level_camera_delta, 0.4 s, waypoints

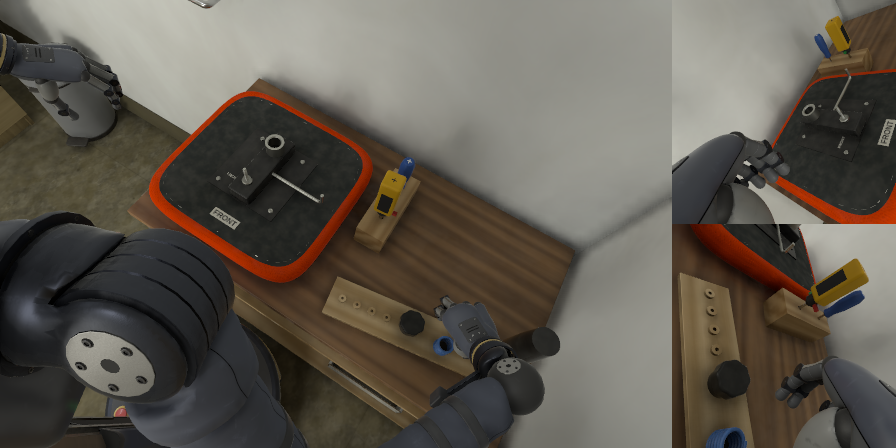R 272 779 146, 22 97 9, -37 0 93, 54, tips 15 12 124, 24 81 126, 7 82 125, -10 40 66, -21 39 60. L -403 602 505, 10 99 4, -92 10 -37, 61, tips 15 -9 125, 21 -85 126, 4 -85 125, -12 -86 122, -27 -88 109. Base. Camera 902, 5 90 43, 100 -6 0

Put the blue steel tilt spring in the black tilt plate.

R506526486501505497501t500501500i500500500m500499500r500499500l500499500 L500500500t500500500i500499500m500500500r500500500l500500500 B500500500
